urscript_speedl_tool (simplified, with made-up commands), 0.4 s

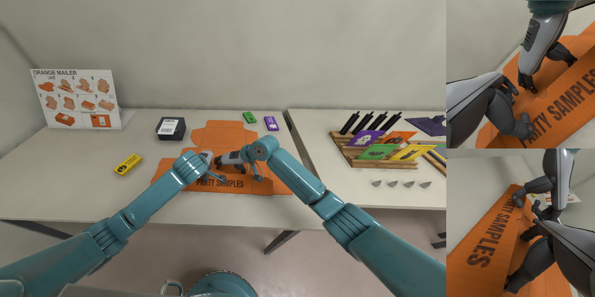R 30 523 368, 3 98 19, -96 -3 28, 96, tips 14 -10 122, 22 100 126, 4 105 125. L -58 495 344, 1 100 9, -9 9 -99, 29, tips 15 -17 106, 16 -78 107, 6 -44 74. Base. Head 5 47. Camera 538, 0 73 68, 100 0 0

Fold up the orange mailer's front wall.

right: speedl(in_tool([0.000, 0.000, 0.000, 0.00, 0.00, 0.00]), a=5)
right: rq_move(34)
right: set_thumb([0.000, 0.000, 0.000])
right: set_index([0.000, 0.000, 0.000])
right: set_middle([0.000, 0.000, 0.000])
left: speedl(in_tool([0.004, 0.143, -0.090, 0.00, 0.01, 0.06]), a=5)
left: rq_move(170)
left: set_thumb([0.001, 0.003, 0.002])
left: set_index([0.000, 0.000, 0.000])
left: set_middle([0.000, 0.000, 0.000])
set_base([0.000, 0.000, 0.000])
set_head([0.00, 0.00])
